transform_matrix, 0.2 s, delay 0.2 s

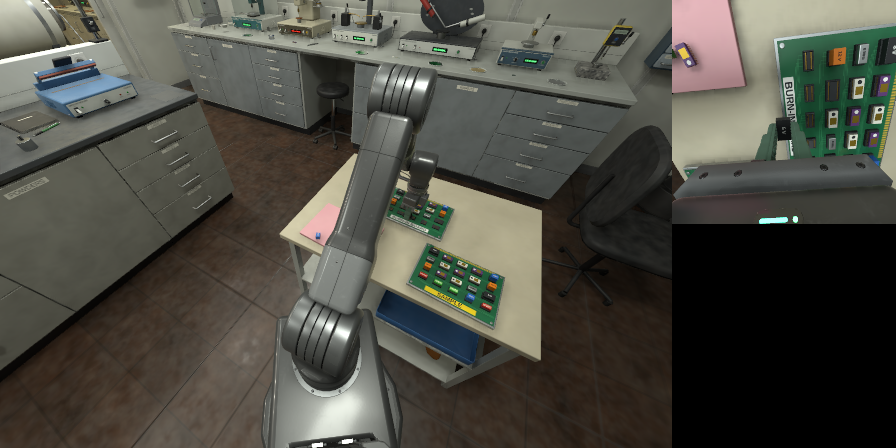R 520 -341 73, 0 0 -100, 78 -63 0, 19. Base. Camera -90 -9 737, 66 -6 -75, -9 -100 0
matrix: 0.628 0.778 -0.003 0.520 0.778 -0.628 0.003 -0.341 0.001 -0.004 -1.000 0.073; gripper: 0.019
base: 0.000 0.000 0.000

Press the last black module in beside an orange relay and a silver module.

matrix: 0.617 0.787 -0.001 0.520 0.787 -0.617 0.003 -0.446 0.002 -0.003 -1.000 0.070; gripper: 0.000
